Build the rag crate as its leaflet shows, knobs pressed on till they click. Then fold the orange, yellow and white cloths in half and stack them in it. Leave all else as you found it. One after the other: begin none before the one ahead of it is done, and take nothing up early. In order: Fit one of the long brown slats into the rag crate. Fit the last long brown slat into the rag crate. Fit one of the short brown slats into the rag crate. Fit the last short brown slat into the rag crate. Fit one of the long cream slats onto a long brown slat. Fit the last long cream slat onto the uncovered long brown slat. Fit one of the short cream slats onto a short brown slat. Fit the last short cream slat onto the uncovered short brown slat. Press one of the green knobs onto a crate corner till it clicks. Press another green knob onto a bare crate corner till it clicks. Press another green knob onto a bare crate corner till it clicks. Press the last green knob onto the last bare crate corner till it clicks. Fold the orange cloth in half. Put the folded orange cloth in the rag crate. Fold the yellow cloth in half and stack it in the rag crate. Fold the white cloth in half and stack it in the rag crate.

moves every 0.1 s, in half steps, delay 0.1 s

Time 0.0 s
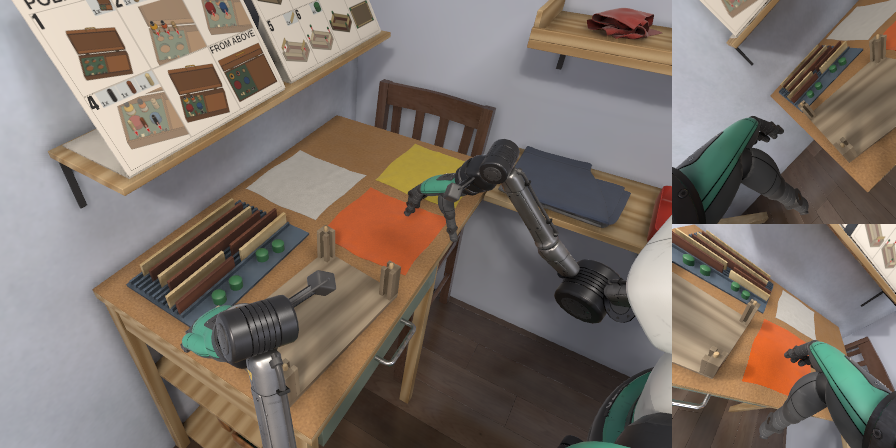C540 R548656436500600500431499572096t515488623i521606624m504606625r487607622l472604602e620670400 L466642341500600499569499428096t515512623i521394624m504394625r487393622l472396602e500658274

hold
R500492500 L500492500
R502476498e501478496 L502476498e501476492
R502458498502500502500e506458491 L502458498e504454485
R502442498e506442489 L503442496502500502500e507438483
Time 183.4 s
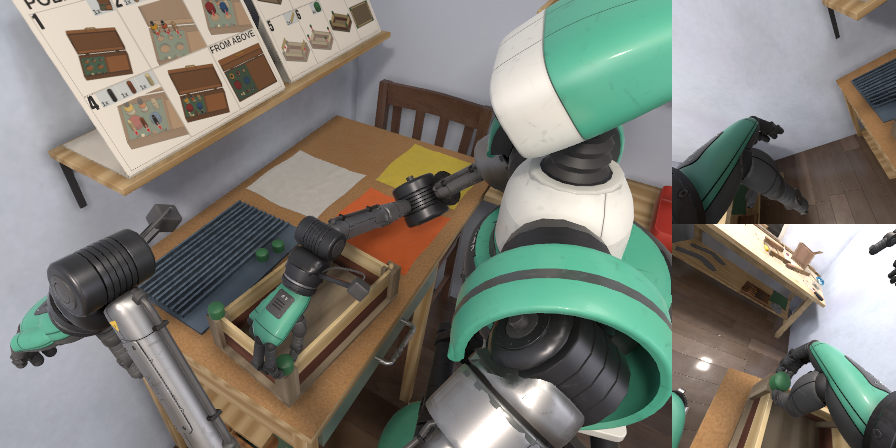C540 R477668359500600495430497429020t516530624i524566625m506564625r490543556l478542551e542648443 L428619328500600500595500468096t515512623i521394624m504394625r487393622l472396602e495630282

R500502500
Rt502521493i498486496m500491497
hold
hold
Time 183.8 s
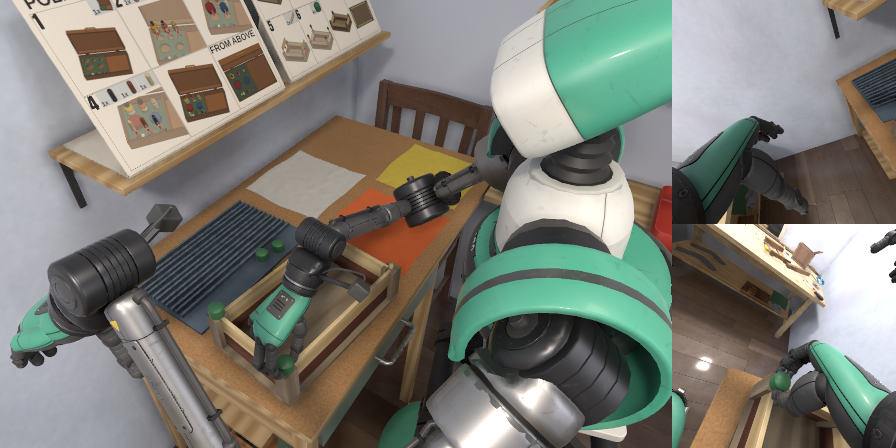C540 R477668359500600495430497428020t516530624i524566625m506564625r490543556l478542551e542648443 L428619328500600500595500468096t515512623i521394624m504394625r487393622l472396602e495630282

R500502500
R500504500t501520494i497487496m500492497
R500508500
R500510500
R500512500t502519494i498488496m500493497
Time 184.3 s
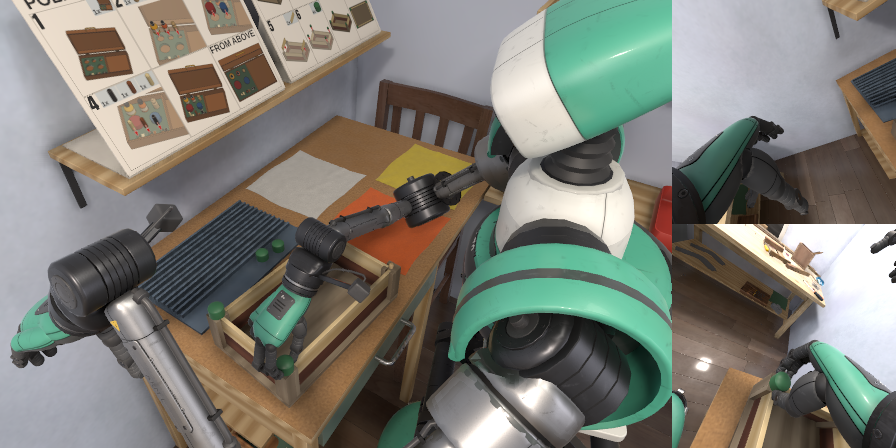C540 R477668359500600495430496428020t515530624i524566625m506564625r490543556l478542551e542648443 L428619328500600500595500468096t515512623i521394624m504394625r487393622l472396602e495630282

R500514502
R500516502
R502518502t502522493i498487497m500492498
Rt503524492i498486496
R502520502t503524491m500491497
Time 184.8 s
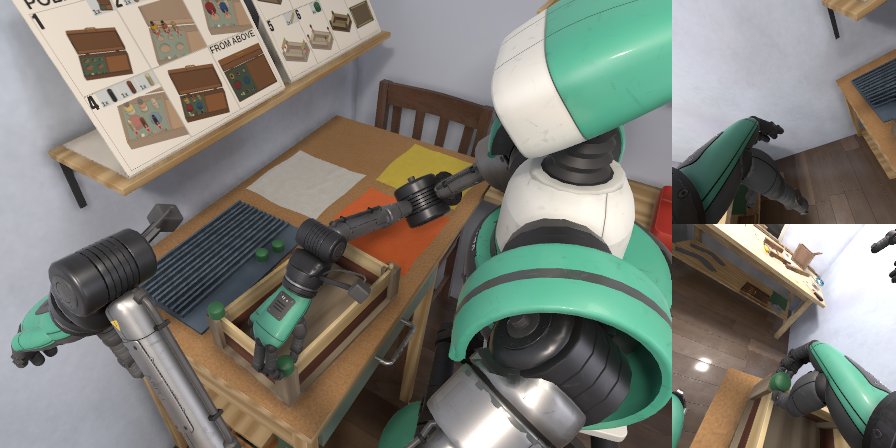C540 R477668359499600494430495428020t515530624i524566625m506564624r490543556l478542551e543648443 L428619328500600500595500468096t515512623i521394624m504394625r487393622l472396602e495630282

R500520500502500498500
Rt502523492i499489497
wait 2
R502514502
R502510502
R500506500
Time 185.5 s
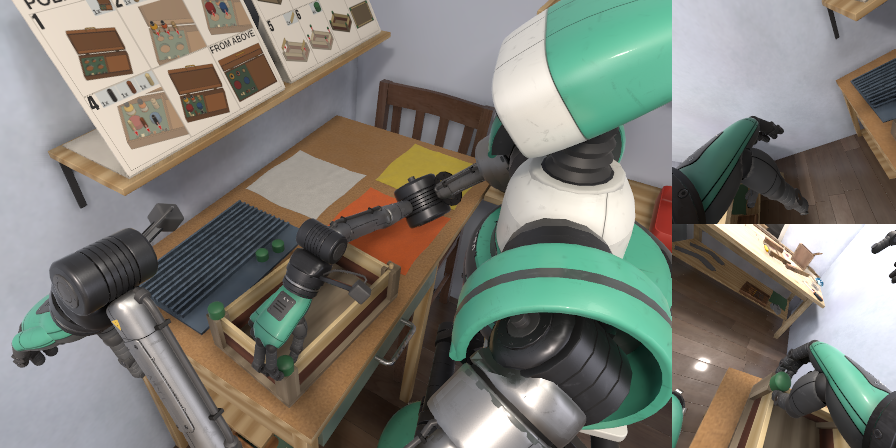C540 R477668359499600495430496428020t515530624i525566625m506564624r490543556l478542551e542648443 L428619328500600500595500468096t515512623i521394624m504394625r487393622l472396602e495630282

R500500500
R502498500t502522493
R500496500
R500494500t502520493i498489497
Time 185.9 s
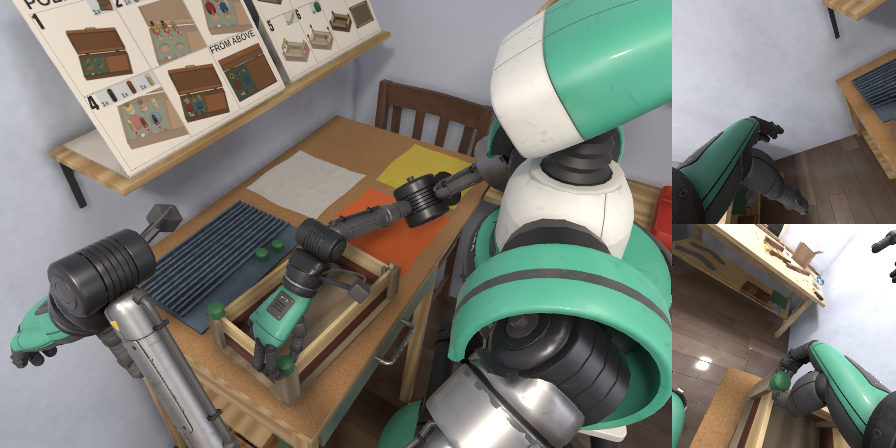C540 R477668359500600495430497428020t515530624i525566625m506564625r490543556l478542551e542648443 L428619328500600500595500468096t515512623i521394624m504394625r487393622l472396602e495630282

Rt502519494i498490497
Rt501518494m499492497
Ri498491498
Rt501517495
Rm500493497
Rt501512497i499493498m500494498
R502498500t500504499i500498499m500498499
R502500500t500499500i500501500m500501500
Ri500501500m500501500
Rt500499500i500502500m500502500
Rt500498500i500502500m500502500
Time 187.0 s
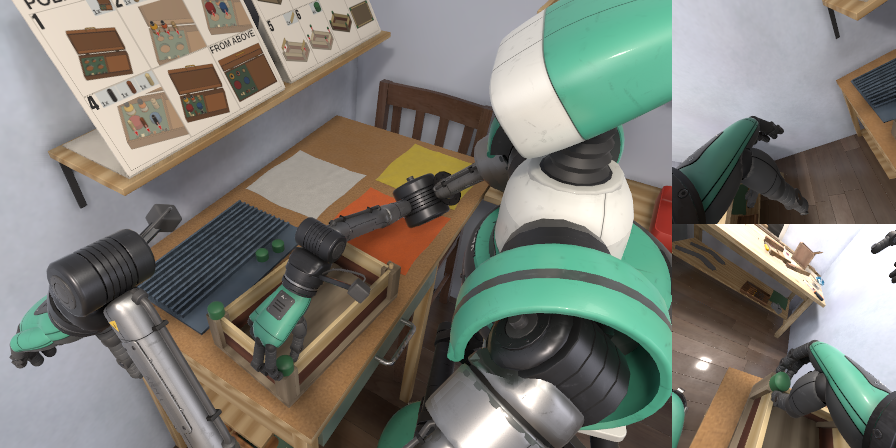C540 R477668359500600495430497428025t515528624i525569626m505567625r490543556l478542551e542648443 L428619328500600500595500468096t515512623i521394624m504394625r487393622l472396602e495630282

Rt500493500i500506500m500506500r500499501l500499501
Rt500493500i499505500m500506500r500500503l500500503
Ri499502500r500499504l500499503
Rm501502500r500499503l501498506
Rr500497504
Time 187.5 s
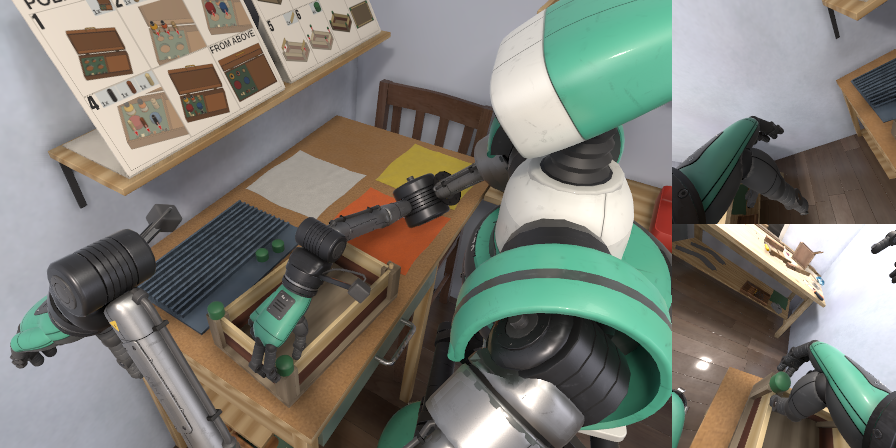C540 R477668359500600495430497428037t515521624i524574626m506573625r490542559l478541554e542648443 L428619328500600500595500468096t515512623i521394624m504394625r487393622l472396602e495630282

Rr500498504l500500503
R500494500l501500502
R500486500r500500502
R500476500r500500502l501500501
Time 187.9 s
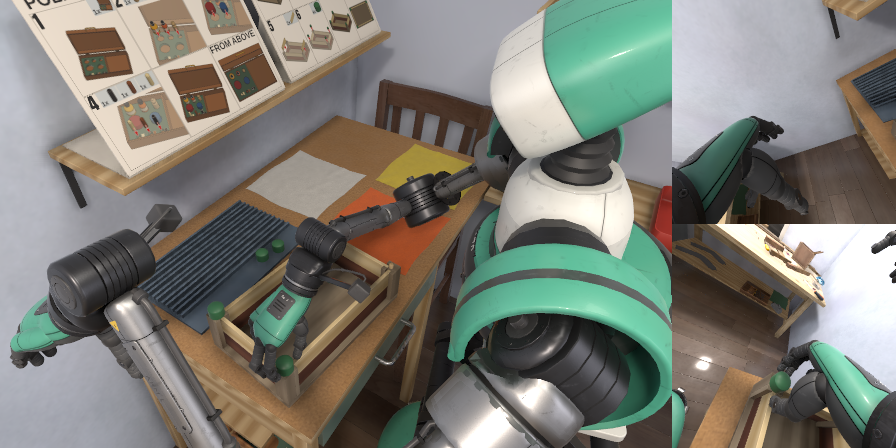C540 R477667359500600495430497428037t515521624i524573626m506573625r490540564l478539558e542648443 L428619328500600500595500468096t515512623i521394624m504394625r487393622l472396602e495630282

R500470502r500500502l500500501
R497466508
R496468515
R492482535
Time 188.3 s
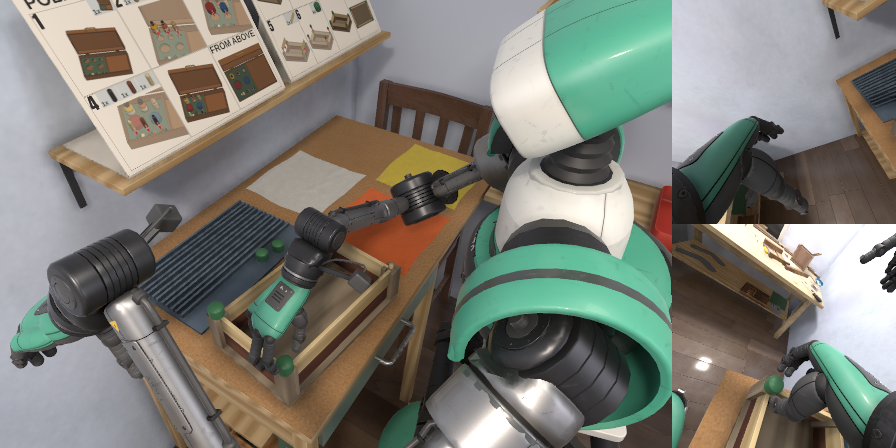C540 R477661360500600495430496428037t515521624i524573626m506573625r490540566l478539560e540646443 L428619328500600500595500468096t515512623i521394624m504394625r487393622l472396602e495630282

R490494553502498500500
R485500568e515488545
R482502576502498500500
R481504584
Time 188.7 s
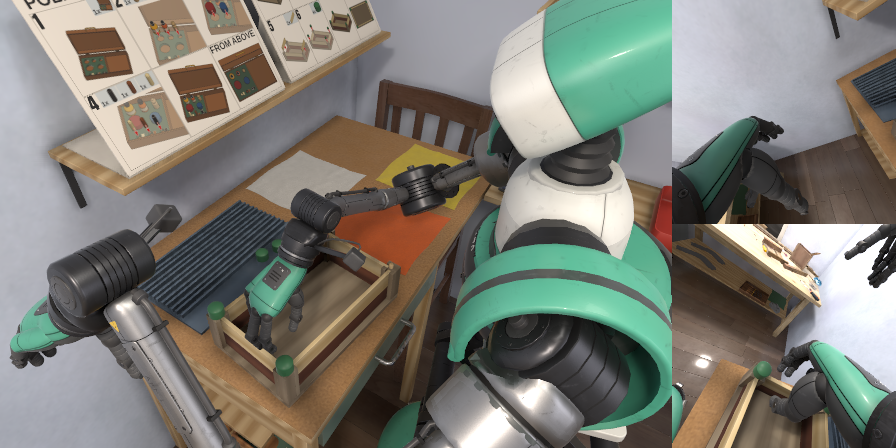C540 R474660371500600496431497428037t515521624i524573626m506573625r490540566l478539560e543643451 L428619328500600500595500468096t515512623i521394624m504394625r487393622l472396602e495630282

R482504586502498500500
R482504588
R480504588502500500500
R480504588502500500500
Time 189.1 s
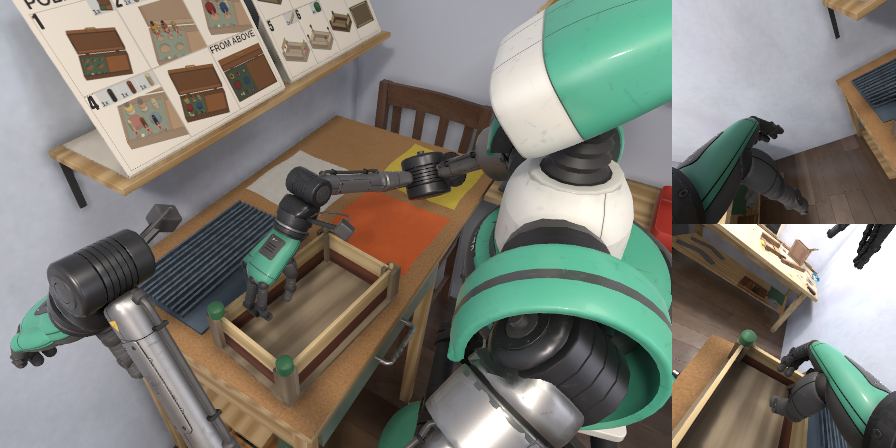C540 R470661389499600497432497427037t515521624i524573626m506573625r490540566l478539560e548641460 L428619328500600500595500468096t515512623i521394624m504394625r487393622l472396602e495630282

R480504588504498501500
R480504588
R480506586502498500500
R481514582502496500500
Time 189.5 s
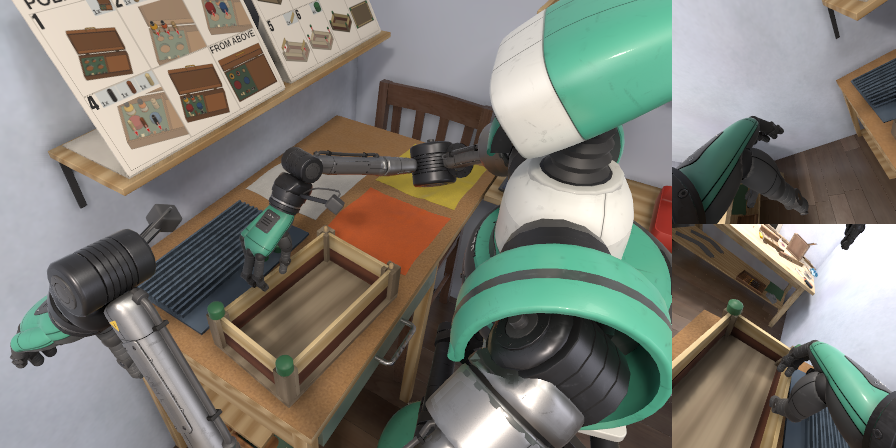C540 R466662407499600499432499426037t515521624i524573626m506573625r490540566l478539560e552638466 L428619328500600500595500468096t515512623i521394624m504394625r487393622l472396602e495630282

R481524578502492500500
R480538574502486500500
R479550570500482500500
R477554565500480500500
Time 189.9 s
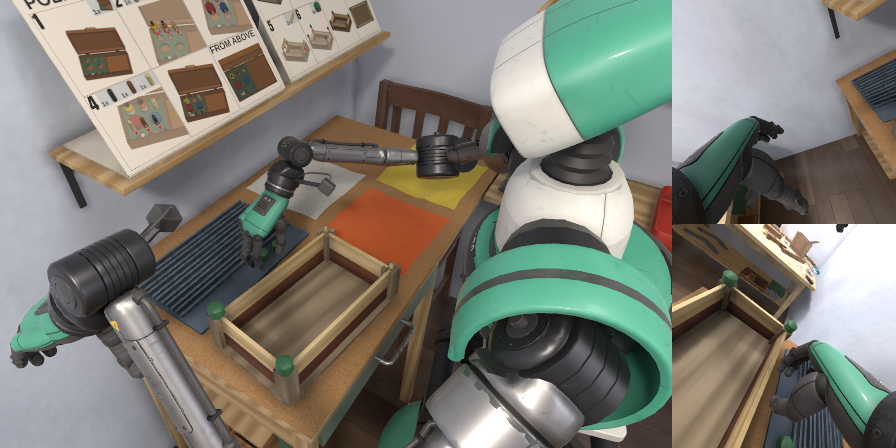C540 R462668422499600500438499421037t515521624i524573626m506573625r490540566l478539560e553637468 L428619328500600500595500468096t515512623i521394624m504394625r487393622l472396602e495630282

R478550563500480500500
R478540559502476500500
R481530554502474500500
R483522546502476500500
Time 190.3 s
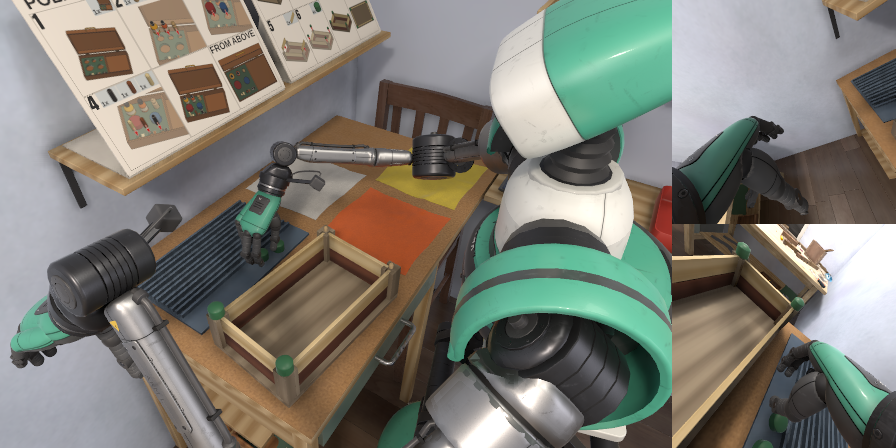C540 R458677435499600500451499413037t515521624i524573626m506573625r490540566l478539560e548636466 L428619328500600500595500468096t515512623i521394624m504394625r487393622l472396602e495630282

R483518542500478500500
R486514534500480500500
R489512529500484500500
R493512521502488500500
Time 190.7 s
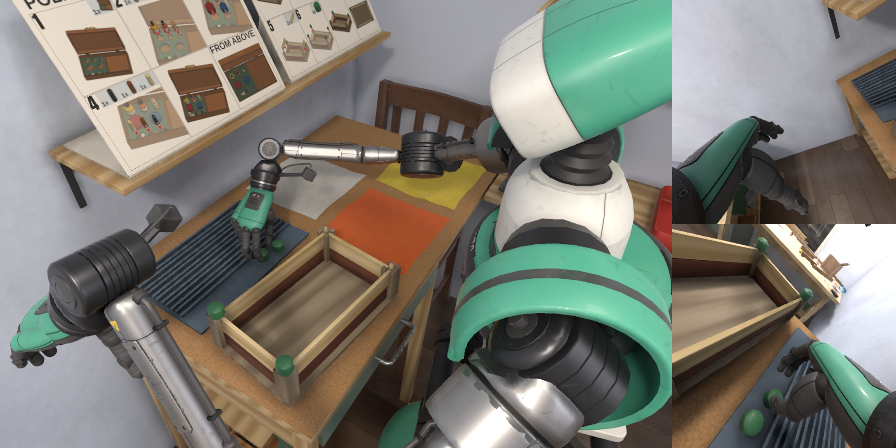C540 R454681443500600499465499406037t515521624i524573626m506573625r490540566l478539560e542632463 L428619328500600500595500468096t515512623i521394624m504394625r487393622l472396602e495630282

R496512515502490500500
R496508512502492500500
R499504508
R500502502500498500500
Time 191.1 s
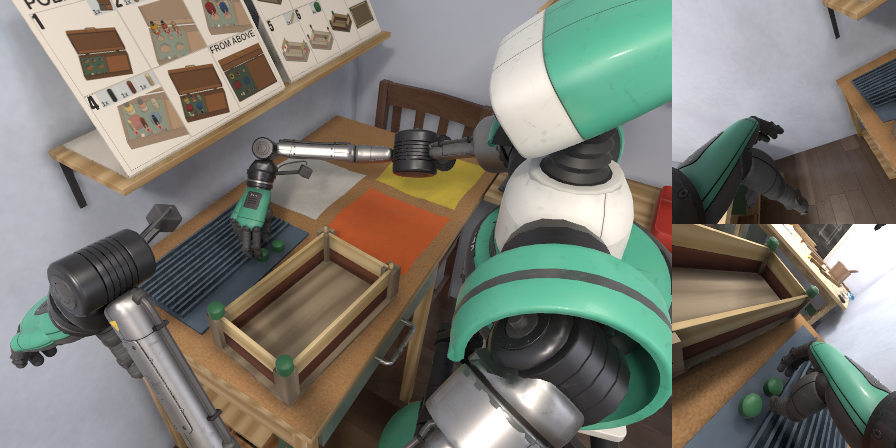C540 R453683446500600500472500404037t515521624i524573626m506573625r490540566l478539560e539631461 L428619328500600500595500468096t515512623i521394624m504394625r487393622l472396602e495630282

hold
hold
hold
R500502500t500501500i500499500m500499500
R500506500
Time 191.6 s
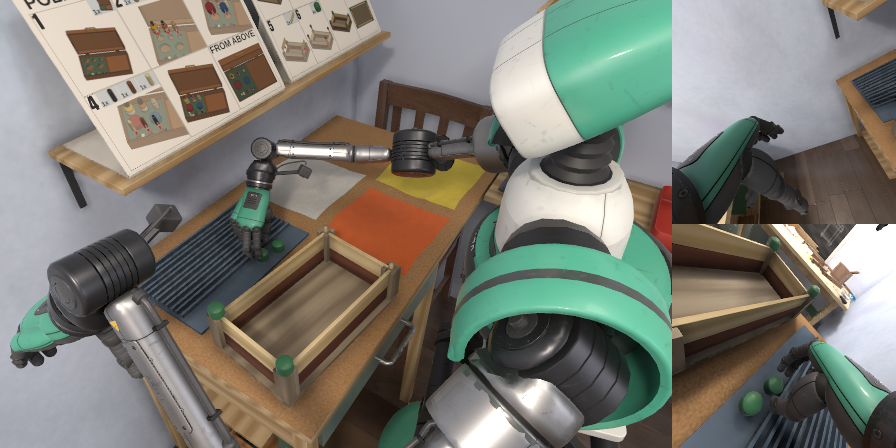C540 R453683446500600500472500404037t515521624i524573626m506573625r490540566l478539560e539631461 L428619328500600500595500468096t515512623i521394624m504394625r487393622l472396602e495630282

R500512500
R500514500
R500514500
R500514500
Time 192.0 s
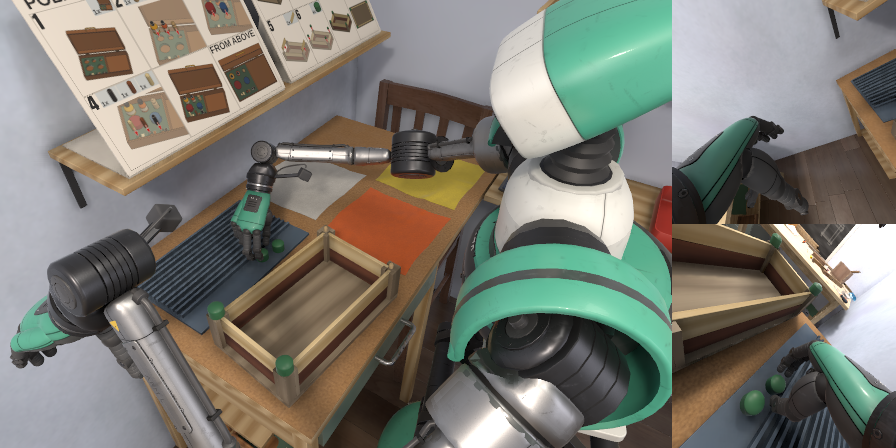C540 R453686446500600500472500404036t515522624i524572626m506572625r490540566l478539560e538631460 L428619328500600500595500468096t515512623i521394624m504394625r487393622l472396602e495630282

R500514500502500502500
R500512498
R500508500
R500504500
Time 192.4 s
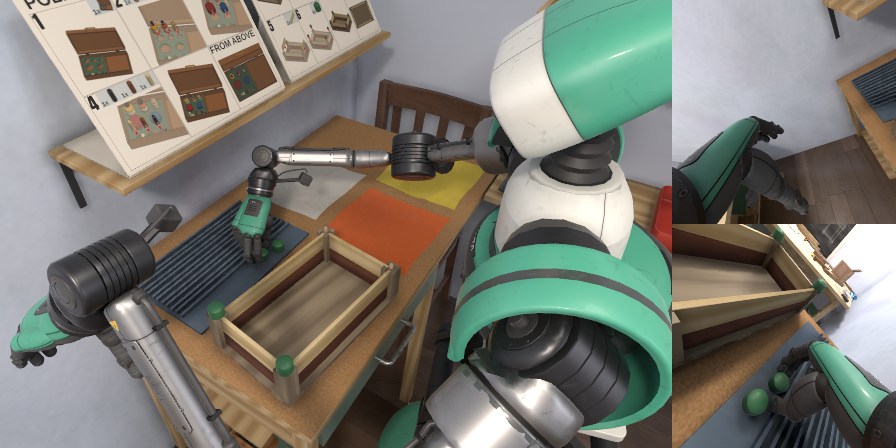C540 R453689446499600500472500404036t515522624i524572626m506572625r490540566l478539560e539632460 L428619328500600500595500468096t515512623i521394624m504394625r487393622l472396602e495630282

R500502500
hold
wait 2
Rt500505500i500494500m500495500
hold
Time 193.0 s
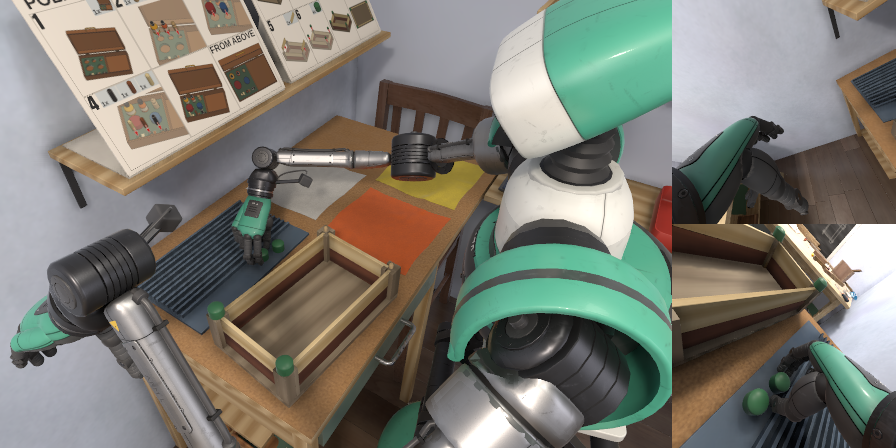C540 R453689446499600500472500404034t515523624i524571626m506571625r490540566l478539560e538632459 L428619328500600500595500468096t515512623i521394624m504394625r487393622l472396602e495630282

Rt500505500i500494500m500495500
Rt500504500i500496500m500495500
Rt501507499i499495499m500497499
Rt502522493i498488496m499491496r500501498l501500498
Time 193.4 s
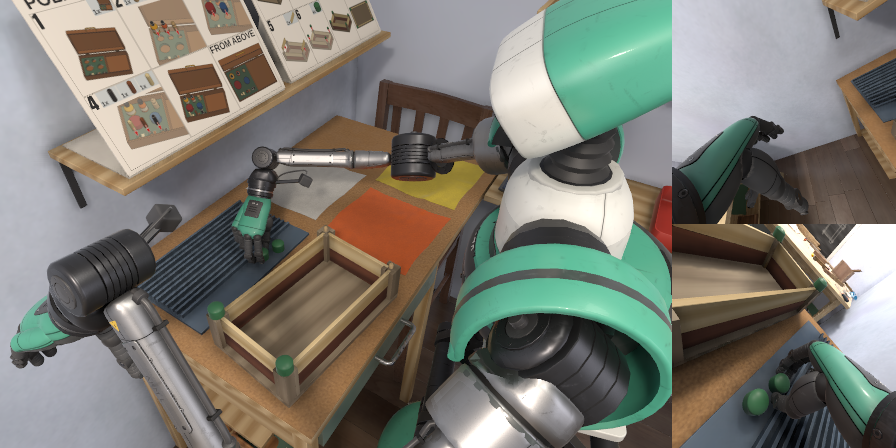C540 R453689446499600500472500404025t515526625i524566626m506565625r490540566l478539560e538632459 L428619328500600500595500468096t515512623i521394624m504394625r487393622l472396602e495630282

Rt504534485i497482493m499486493r500500497
Rt504530488i498483494m499488495l501500497
Rt504526490r500500497
Rt503518494i498485496m500491497r500500497l501500497
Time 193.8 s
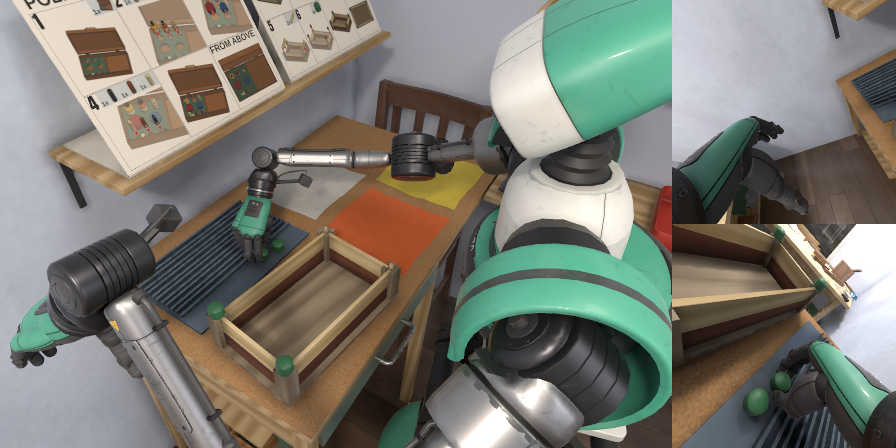C540 R453689446499600500472500404020t515530624i524566626m505564624r490540563l479539557e539632459 L428619328500600500595500468096t515512623i521394624m504394625r487393622l472396602e495630282

Rt502517495i498486496m501493498
Rt502515495i498487496m501494498r500500497l500500498
Rt502514496i498488497m500495498l500500498
Rt502512496i498490497m500496498r500501497l500500498
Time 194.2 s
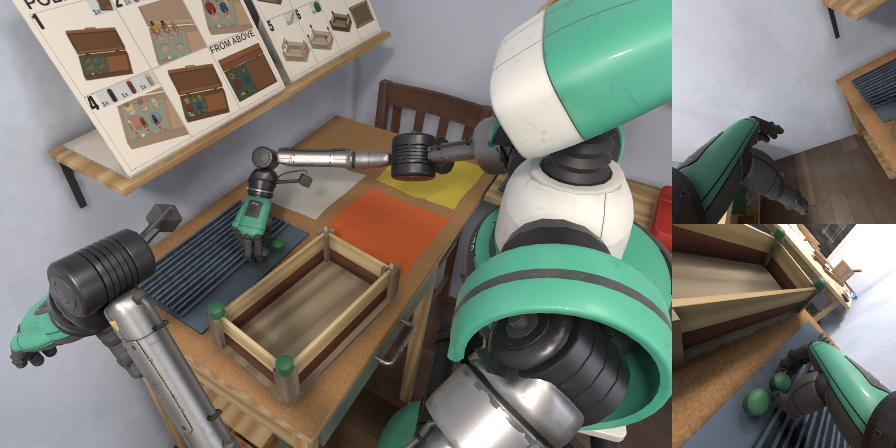C540 R453689446499600500472500404021t514529624i524566626m506564624r490540559l479539554e539632459 L428619328500600500595500468096t515512623i521394624m504394625r487393622l472396602e495630282

Rt502512497m500496499l500501498
R500496500
R500492500t503515496i498489497m500495499r500501499l500501499
R500484500t503516496m500495498l500501499
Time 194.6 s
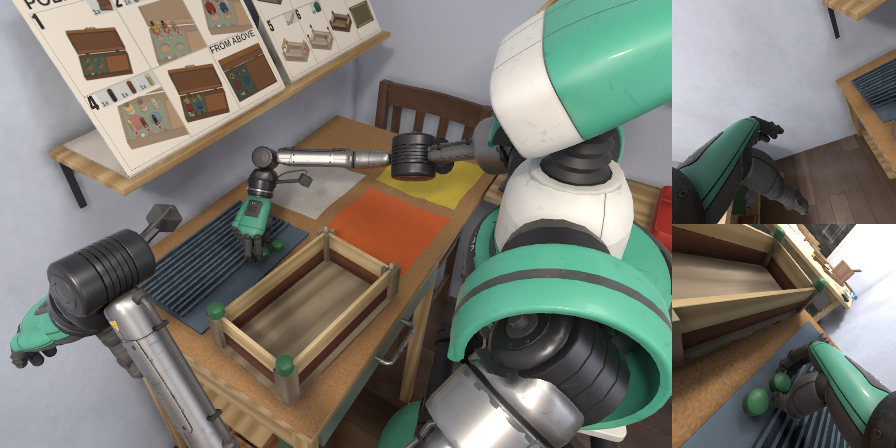C540 R453688446499600500472500404021t514528624i524565626m506563625r490541557l479540552e539632460 L428619328500600500595500468096t515512623i521394624m504394625r487393622l472396602e495630282

R500478500r499501499
R502472498t502515496m500496498r499501499l500501499
R507470497500502500500
R516470490500508498500t502513496i499490497m500497499r500502499
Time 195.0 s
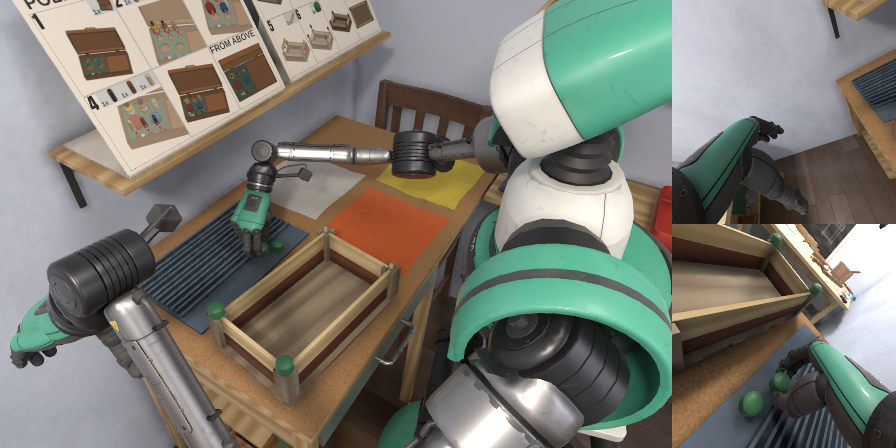C540 R453683446498600501472500404021t515529624i524566626m506563624r490542556l478542551e540631461 L428619328500600500595500468096t515512623i521394624m504394625r487393622l472396602e495630282

R527474482498514498500
R541474474498518500500
R549474469498520500500e565516539
R552466468498518498500t502516495i498488496m500495498
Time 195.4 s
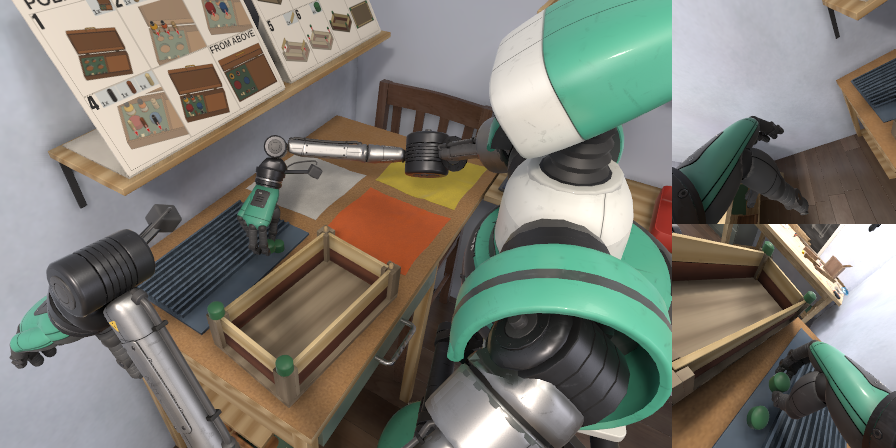C540 R461678441499600500460500408021t515529624i525565626m506563625r490543556l478542551e550635468 L428619328500600500595500468096t515512623i521394624m504394625r487393622l472396602e495630282

R549460471498512498500t503519494i497487496m500494497
R544452477t503522493i497486495m500492497
R542448480
R544448481t504523492i498485495
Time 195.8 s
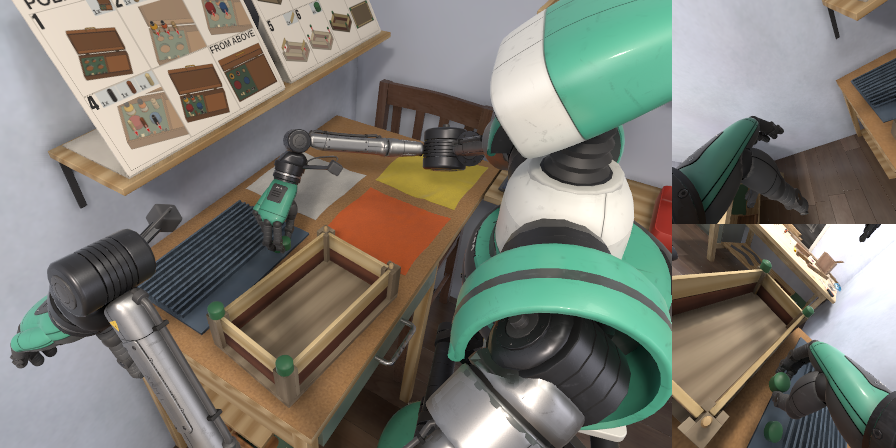C540 R470669436499600500456500410020t515529624i524565625m506563624r490543556l478542551e559634473 L428619328500600500595500468096t515512623i521394624m504394625r487393622l472396602e495630282

R548454481
R551464482498494498500t504522493
R558476481497486495500
R564488480497482495500t504520494i497486496m500494498
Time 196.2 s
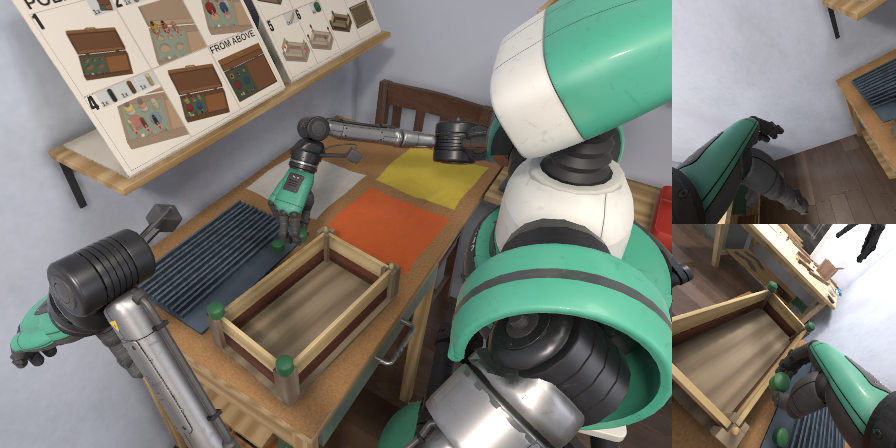C540 R481661432500600499459500409020t515529624i525565625m506563624r490543556l478542551e565633477 L428619328500600500595500468096t515512623i521394624m504394625r487393622l472396602e495630282

R566494480497480495500t503519494i497487496
R568496478497480495500t503517495i497488496m500495498
R568498478497480493500t503516495m500496498
R568498478497480493500t503515496i498488497
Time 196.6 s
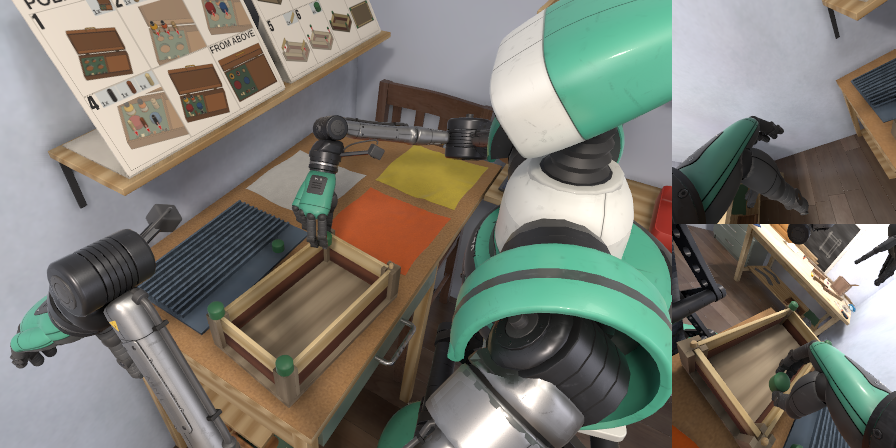C540 R495660428504600498472499404021t515529624i524565625m506563625r490543556l478542551e573632480 L428619328500600500595500468096t515512623i521394624m504394625r487393622l472396602e495630282

R566496480495480493500
R568496480495480495500t503518495i498487496m500495498
R568496480497480493500
R566496480497480493500t502517495
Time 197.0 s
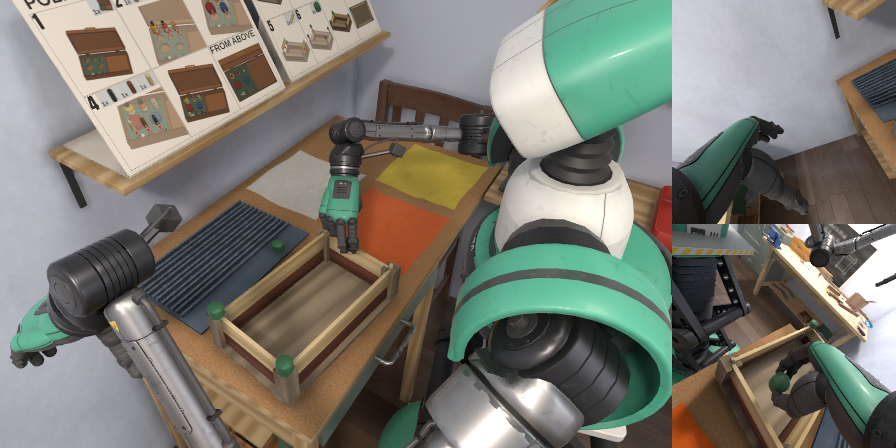C540 R509660424507600497486498401021t515529624i524565626m506563624r490543556l478542551e580630482 L428619328500600500595500468096t515512623i521394624m504394625r487393622l472396602e495630282

R562496480497482495500m500496499
R558498481497484495500
R553498484497486495500t503514496i498489497m500497499
R543502487497488495500t503512497i498490497
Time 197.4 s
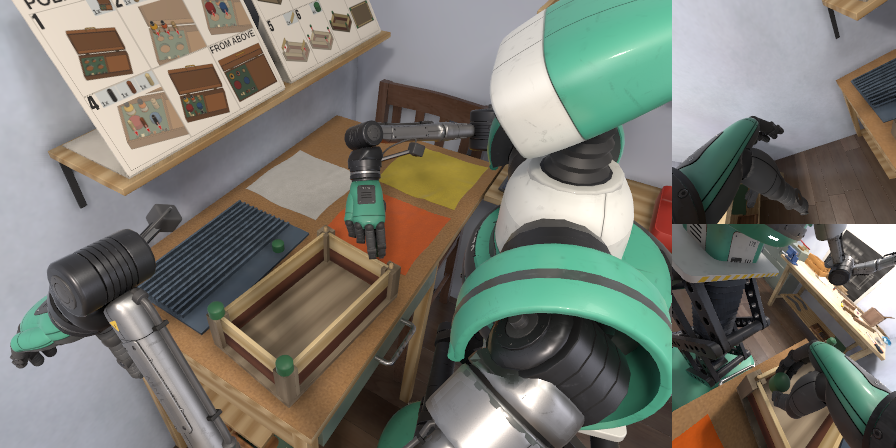C540 R521659420511599496498496400021t515529624i524565626m506563625r490543556l478542551e585628484 L428619328500600500595500468096t515512623i521394624m504394625r487393622l472396602e495630282

R532508491498490498500t503511497m500498499
R519514493t502510497i499491497
R509518497500498498500
R502516500t501512497i499490497
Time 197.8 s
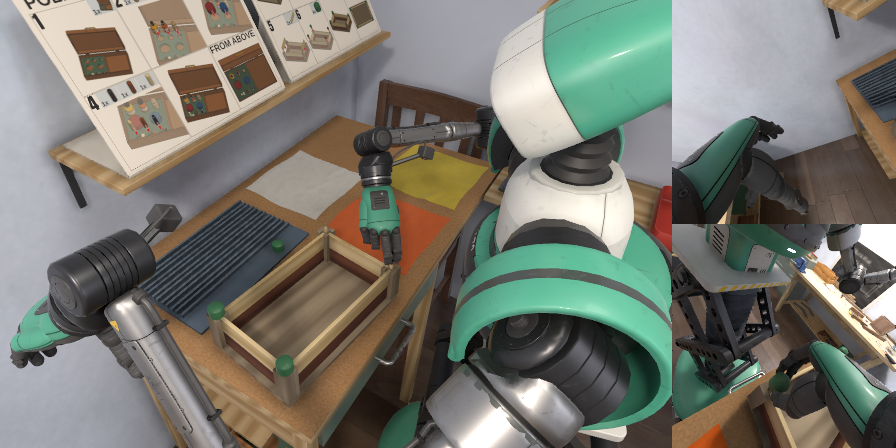C540 R526662418512599496502495400021t516528624i524565625m506563624r490543556l478542551e588627484 L428619328500600500595500468096t515512623i521394624m504394625r487393622l472396602e495630282

R500512500t502516496i498489497m500497499
R500508500t502518495i498487496m500496499
hold
R500500500t503516495
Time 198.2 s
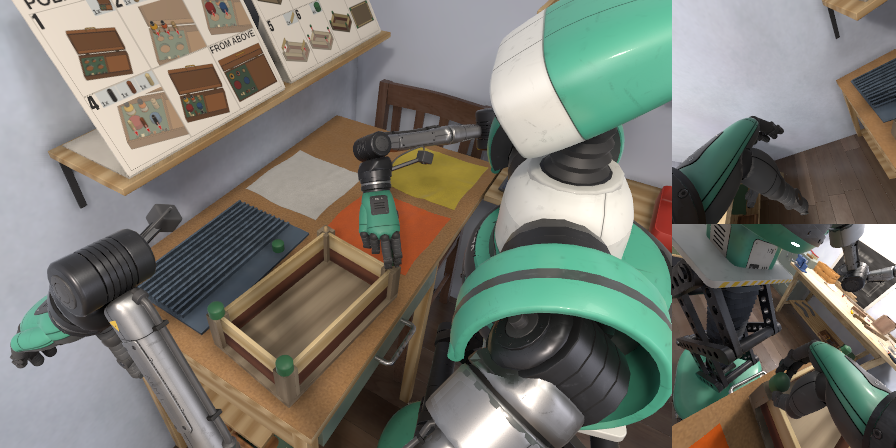C540 R525664418513599496502495400021t515529624i525565625m506564625r490543556l478542551e588628484 L428619328500600500595500468096t515512623i521394624m504394625r487393622l472396602e495630282

Rt503515496
Rt503514496i497488496
Rm500496499
R500500500500500502500t503513497i497489497m500497499
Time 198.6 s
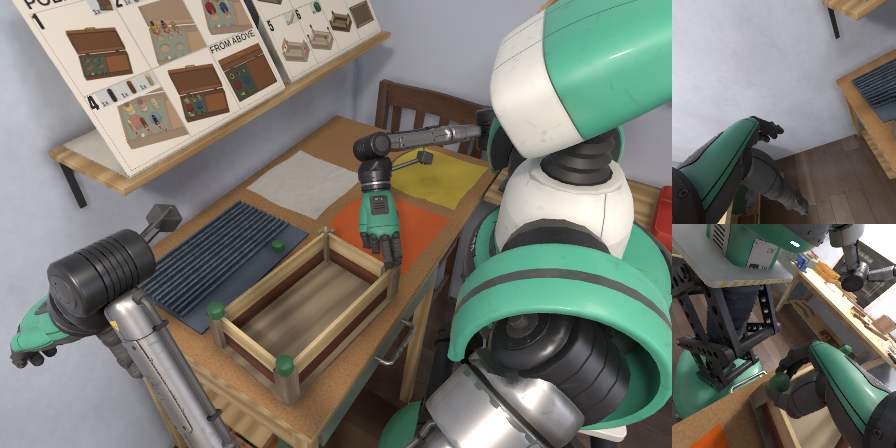C540 R525664418513599496502495400021t515529624i524565625m506563625r490543556l478542551e588628484 L428619328500600500595500468096t515512623i521394624m504394625r487393622l472396602e495630282

Ri498489497
R502500500500500502500
R502500500500500502500
R500500500499500504500
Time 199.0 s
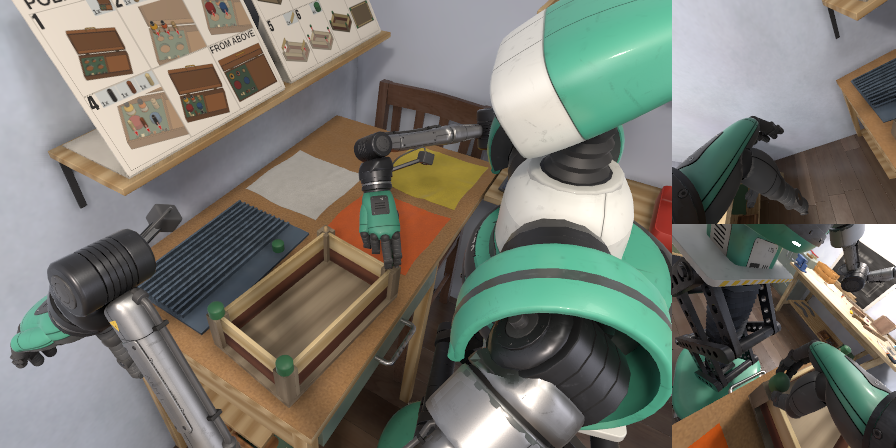C540 R526664418511599496502495400021t516529624i524566626m506563625r490543556l478542551e589627484 L428619328500600500595500468096t515512623i521394624m504394625r487393622l472396602e495630282

R500500500t502512497i498489497m500498499
R500500500498500502500
R502500500498500502500i498490497
hold
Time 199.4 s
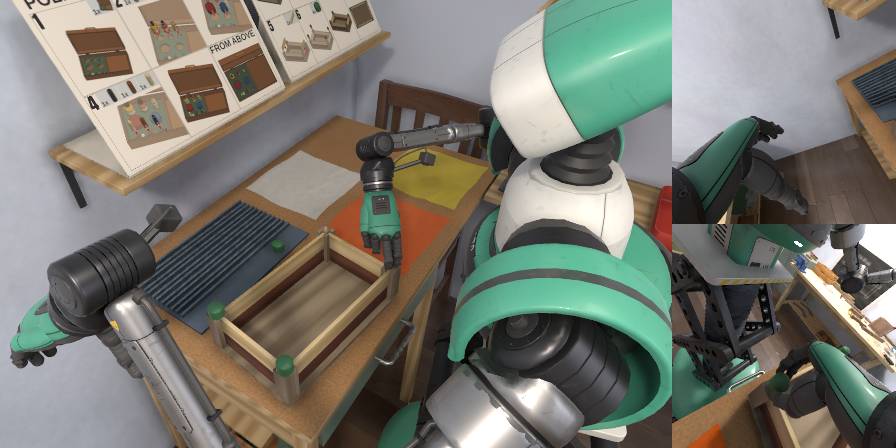C540 R526664418509599494502494400021t516529624i524566626m506563625r490543556l478542551e590627484 L428619328500600500595500468096t515512623i521394624m504394625r487393622l472396602e495630282

R500500500500500502500
R500502500499500504500
hold
R502500500500500502500
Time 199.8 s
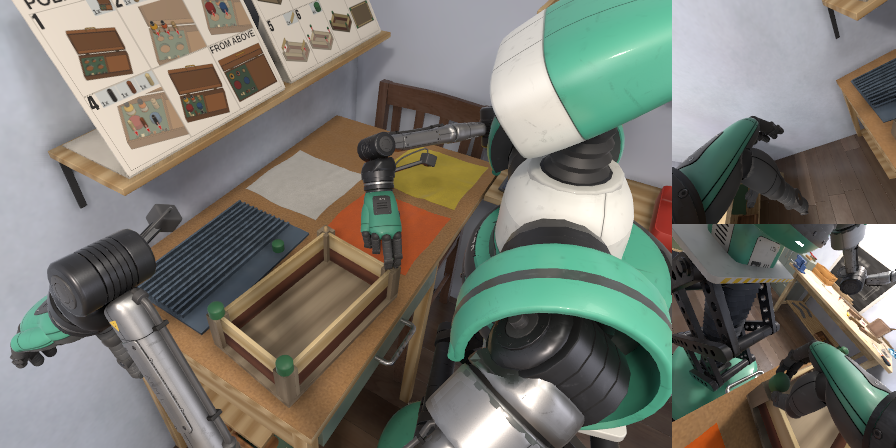C540 R526664418507600494503494400021t516529624i523566626m506563625r490543556l478542551e591626484 L428619328500600500595500468096t515512623i521394624m504394625r487393622l472396602e495630282

R500500500500500502500
R500502500
R500502500500500502500
R502504500
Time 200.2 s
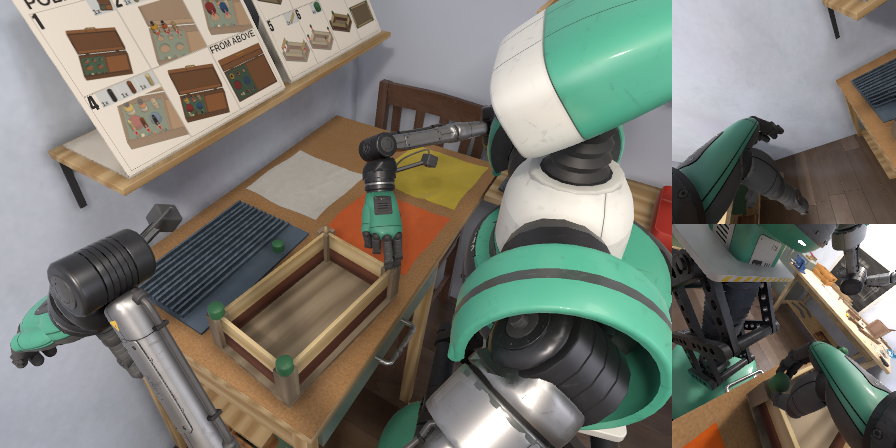C540 R525665418506600494503494400021t516529624i523566626m506563625r490543556l478542551e591626484 L428619328500600500595500468096t515512623i521394624m504394625r487393622l472396602e495630282

R502506500
R502506500
R500506500
R500506500
